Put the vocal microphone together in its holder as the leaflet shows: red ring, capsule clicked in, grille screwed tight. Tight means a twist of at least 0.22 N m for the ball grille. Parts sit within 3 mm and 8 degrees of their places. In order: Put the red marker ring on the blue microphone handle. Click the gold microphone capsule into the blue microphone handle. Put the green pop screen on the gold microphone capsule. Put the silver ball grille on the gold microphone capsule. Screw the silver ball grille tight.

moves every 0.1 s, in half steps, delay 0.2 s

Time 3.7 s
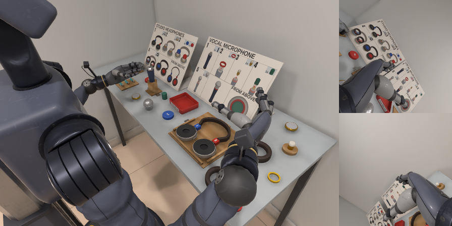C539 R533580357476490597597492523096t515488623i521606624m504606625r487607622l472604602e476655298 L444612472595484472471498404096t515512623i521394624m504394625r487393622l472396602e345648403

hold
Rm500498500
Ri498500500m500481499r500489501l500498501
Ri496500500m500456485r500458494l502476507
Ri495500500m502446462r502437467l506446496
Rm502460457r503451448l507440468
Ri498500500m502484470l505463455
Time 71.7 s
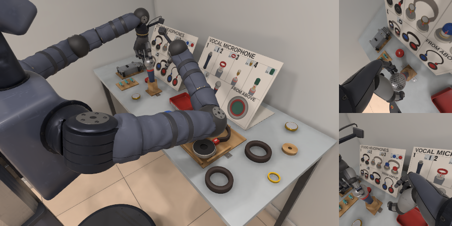C539 R489610478451574545567500574030t515516624i515578626m506544574r490540566l478539560e518604365 L459617502521588458551454428060t515491624i523416625m506416626r490460566l479460559e392576465

L495500494500392500500
L497500494499434501500
L499500499499478501500
hold
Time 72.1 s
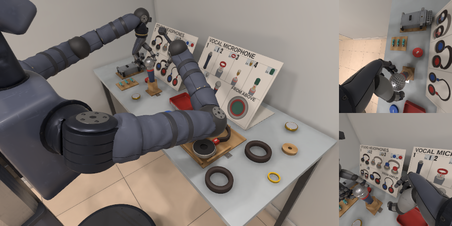C539 R489610478451574545567500574030t515516624i515578626m506544574r490540566l478539560e518604365 L459617502545589487588454487060t515491624i523416625m506416626r490460566l479461560e393578465

hold
Lt500495500i500505500m500505499
L501500499
Lt500495500i500505500m500505500
Lt500496500i500505500m500505500
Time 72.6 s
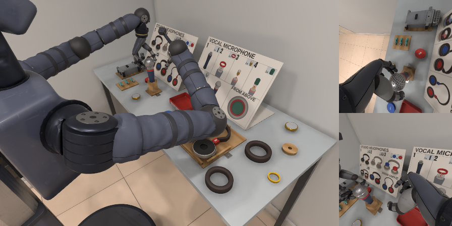C539 R489610478451574545567500574030t515516624i515578626m506544574r490540566l478539560e518604365 L459617502545589488588454491058t515490624i523418625m506417625r490460566l479461560e393578465

Lt500496500i500505500m500505500
L500500500500506500500t500501500i500504500m500505500
L500498503500544500500t500495500i500501500m500502500l500500499
L503498506500584500500t500486498i500504500m500504499r500500497l501499498
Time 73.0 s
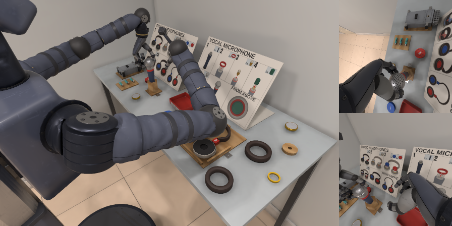C539 R490610478451574545567500574030t515516624i515578626m506544574r490540566l478539560e518604365 L459617502545589488588454490047t515486624i524424625m506423625r490460566l479461560e394578465

L505500506500602500500t500477496i499508499m500507498l501500497
Re500500500 L507500505500604500500t500478496i499510498m500509497r500500497l501500497e494486503
L507500505500604500500t500477496i499512498m500512497r500500497e497486503
L508500503500606500500i499512498r500500497l501500498e494492500
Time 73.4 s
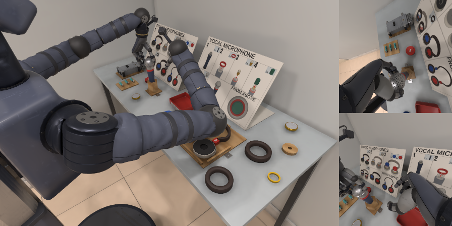C539 R490610478451574545567500574030t515516624i515578626m506544574r490540566l478539560e518604365 L459617502533588467572454448045t516484624i524424625m506424626r490460564l479461558e393577465

L508500500501606499500r500500497l500500498e496494504
L507500499501604499500t500477495r500500497l500500498
L509500498500604500500
L507500496500606500500r500499498l500499498
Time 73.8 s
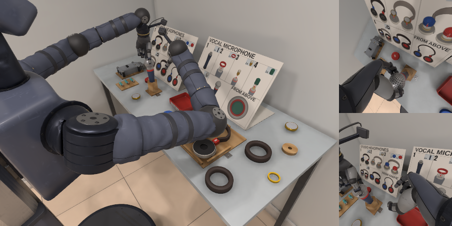C539 R490610478451574545567500574030t515516624i515578626m506544574r490540566l478539560e518604365 L460617502494589454504454411044t516484625i524425625m507424625r490460560l479461555e392575465

L506500495500606500500
L505500493501604499500
L503500492501604499500r499499498l500499499e497500503
L500500492500606500500e499498501
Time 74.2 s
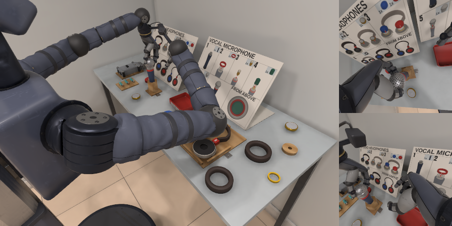C539 R490610478451574545567500574030t515516624i515578626m506544574r490540566l478539560e518604365 L460617502465588468446454430044t516483625i524425625m507424625r491459558l479460553e393575465

L500500492500606500500
L499500490500604500500r500498499l500499499
L498500491500604500500
L495500494500598500500
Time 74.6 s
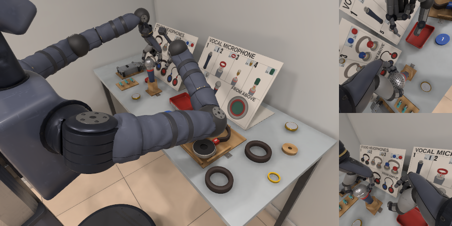C539 R489610478451574545567500574030t515516624i515578626m506544574r490540566l478539560e518604365 L460617501453588503412454490044t516483625i524425625m507424625r490458556l478459552e392576465

L497500497500560500500
L499500499499520501500
hold
L500500500500500500500
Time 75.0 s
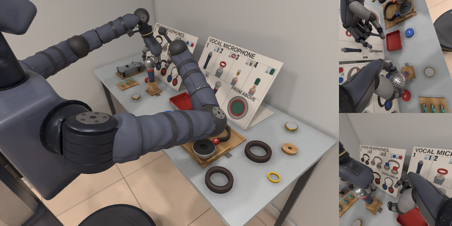C539 R489610478451574545567500574030t515516624i515578626m506544574r490540566l478539560e518604365 L460617501465588531424454546044t516483625i524425625m507424625r490457556l478458551e393577465

hold
hold
hold
hold
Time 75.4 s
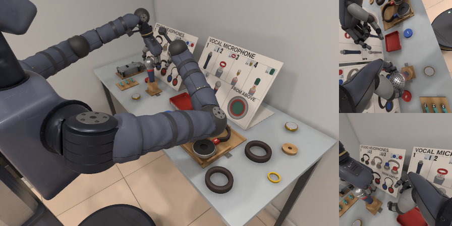C539 R489610478451574545567500574030t515516624i515578626m506544574r490540566l478539560e518604365 L460617501465588531425454547044t515483625i524425625m507424625r490457556l478458551e393577465

hold
hold
L501502501
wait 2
Lt501483497i499508499m499509498
Lt500494499i500503499m500503499
Lt500501500i500499500m500499500
L500500500500494500500t500502500i500498500m500498500
L501500504500456500500t500502500i500496500m500496500e497494503
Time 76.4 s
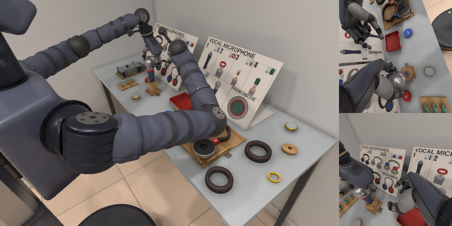C539 R489610478451574545567500574030t515516624i515578626m506544574r490540566l478539560e518604365 L460617501465588531425454547046t516485624i524425625m506424625r490457556l478458551e393577465

L502500509500416500500t500503500i500496500m500496500
L502500509500398500500t500505500i500494500m500494500r500502504l500502504
L501500507500394500500t500503500l500501503
Re501500501 L500500508500392500500r500502507l501502505e496494501
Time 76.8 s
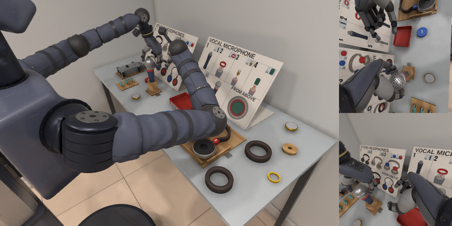C539 R489610478451574545567500574030t515516624i515578626m506544574r490540566l478539560e518604365 L460617502455588514412454511054t515488625i524420625m506419625r490457556l478458551e393576465

L498500507501394499500r500500504l501500503
L497498508501394499500r500500504l500500503
L495498507500394500500l500500502
L494500505500394500500r500500502
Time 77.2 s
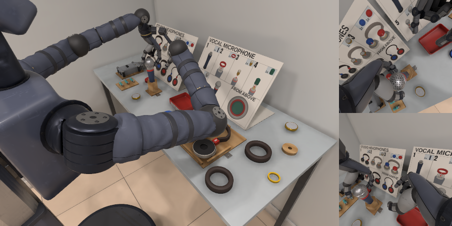C539 R489610478451574545567500574030t515516624i515578626m506544574r490540566l478539560e518604365 L460617502459589477431454444059t515490625i524417625m506416625r490459563l479460556e392575465

Re500500500 L493500504500394500500r500500502l500500501e499496501
L491500502500394500500l500500501e500496500
L490498501500392500500r500501501e499500499
L490500498500392500500e503502500
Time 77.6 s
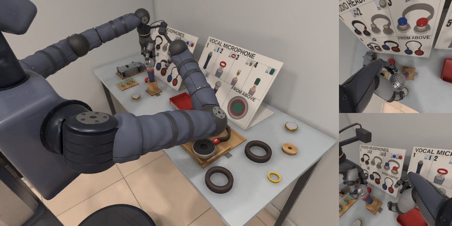C539 R490610478451574545567500574030t515516624i515578626m506544574r490540566l478539560e518604365 L460617502489589455493454411059t515490625i524417625m506416625r490459565l478460558e392575465

L492500497500394500500
L493500495500394500500l501501501
L493500495500394500500
L495500494500394500500
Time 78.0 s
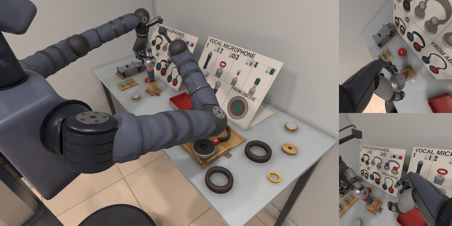C539 R489610478451574545567500574030t515516624i515578626m506544574r490540566l478539560e518604365 L459617502526589461560454434059t515490625i524417625m506416625r490460566l478460559e392576465

L496502493500402500500e503508497
L497500494500438500500e500500500
hold
hold
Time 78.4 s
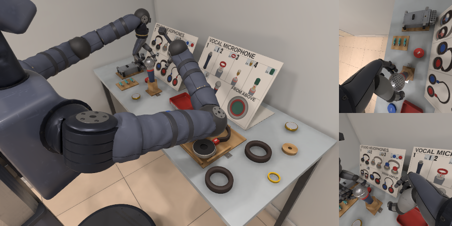C539 R489610478451574545567500574030t515516624i515578626m506544574r490540566l478539560e518604365 L459617502545589491589454494059t515490625i524417625m506416625r490460566l479461560e393578465

hold
Lt500496500i500504500m500504500
L501500499t500495500i500505500m500505500
Li500505500m500505500
Lt499496500i500505500m500505500
